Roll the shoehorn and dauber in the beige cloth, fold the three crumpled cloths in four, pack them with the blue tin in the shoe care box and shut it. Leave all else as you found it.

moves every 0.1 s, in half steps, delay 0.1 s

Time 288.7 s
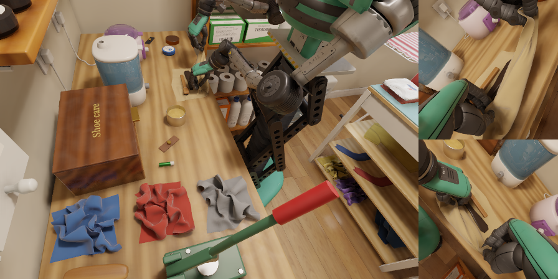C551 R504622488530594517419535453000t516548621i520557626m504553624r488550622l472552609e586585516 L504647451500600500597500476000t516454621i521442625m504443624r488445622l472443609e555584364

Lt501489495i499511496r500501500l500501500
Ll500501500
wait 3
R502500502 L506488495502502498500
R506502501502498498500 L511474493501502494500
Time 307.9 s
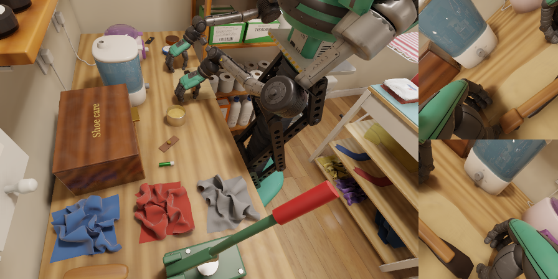C551 R476649482499600500408499460034t515524624i521572625m504573625r488571622l472573609e576585518 L492649433499600500599501513033t515476624i521428625m504428625r487429622l472428609e557585361

R498502498t502524493i500487497m500493498r500497500l500496500 Lt502477493i499513497m500507498r500503500l500503500
R498502498i500490498m500493499r500496500l500495500 L498504498t501485495i500510498m500507499r500504500l500504500
R496500498i500494499m500495500r500495500 L498502500t500493499m500505500r500505500l500505500
Rt500502500i500496500m500495500r500495500l500495500 L498500500i500504500m500504501r500505500l500505500
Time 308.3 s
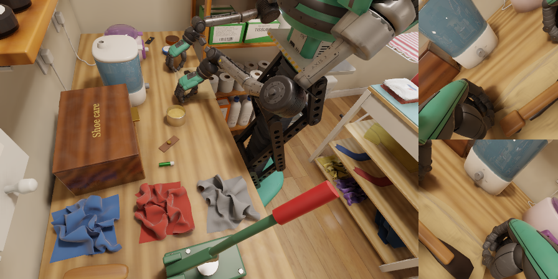C551 R475649482500600500408500460000t517547617i521559622m504565623r488566622l472568609e575586518 L491650432499600500599501513000t517453617i521441622m504437623r487434622l472432609e557585361

R498498498t500499501r500495500l500496500 L496500498t500500501m500503500r500505500l500505500
R496498498t499498502r500496500l500496500 L496500498t498518506i500493503m500497502r500499500l500499500
R496500498i500498500m500498501r500496500l500497500 L496502498t498516506i500494503m500498502r500499500l500499500
R496500498l500497500 L496502498r500499500
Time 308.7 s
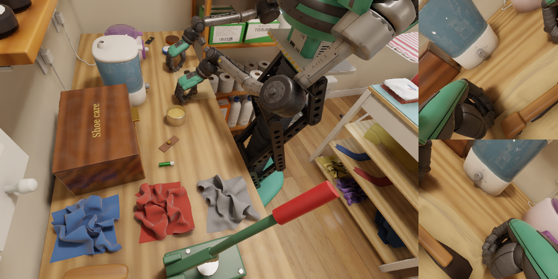C551 R474649482500600500408500460000t516545619i521557623m504561623r488560622l472563609e575586518 L490650432499600500599501513011t515465623i521440624m504437624r487436622l472434609e557585361

Rt500502500i500497500m500498500r500498500l500497500 Lt500503502i500498502r500502500l500502500
R496500498t500503500m500498500r500498500 L496504498t500498500i500499500r500506500l500506500
R496500498t501506499i500495499m500497500r500498500l500498500 Lt501488497i500504499m500503500
R496500498t501508497i499493498m500496499r500498500l500498500 L496506498t502479493i500509497m500506498r500505500l500505500
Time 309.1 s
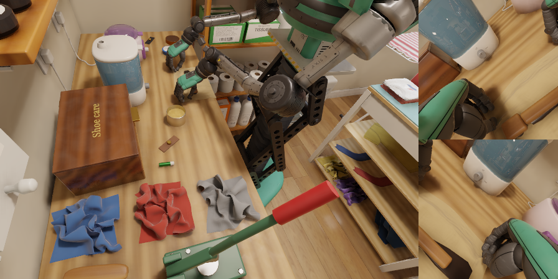C551 R474649481500600500408500460000t516546620i521556624m504559624r488558622l472560609e574586517 L489649432499600500599501513010t515464623i521440625m504438625r487441622l472439609e557585362

R496500498t499490505i500501502m500499502r500501500l500501500 L496504498t503479492i500510497m500506498
R496500498t499494503i500501501m500502501r500498500l500498500 Lt502486494i500508497m500504499r500502500l500502500
R496500498t499492503i500502501m500501501r500497500 L498502500t501492497i500507498r500502500l500502500
Rt500501501i500497500m500496500r500495500l500495500 L496502500t499508504i500500501m500500502r500505500l500505500
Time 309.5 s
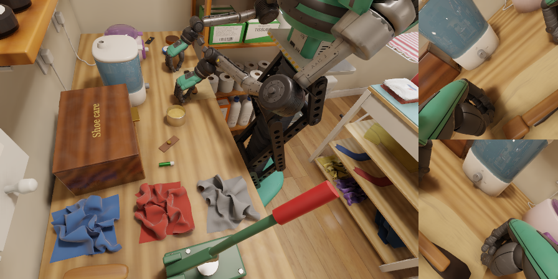C551 R473649481500600500408499460002t515540623i521556625m504558625r488556622l472558609e573586517 L489650432499600500599501513000t515452620i521444624m504444623r487444622l472442609e557585362

R496502498i500497501m500496501r500495500l500495500 Lt500507504i500500502m500501502r500505500
Rm500496501r500495500l500495500 Lt500504503i500500501m500502501r500506500l501505500
Rt500504500i500496500m500495500r500494500l501495500 Lt500499501i500502501m500503501r500506500l501505500
Rt500505500i500495499m500495500l501495500 Lt500498501i500503501m500504501l500505500
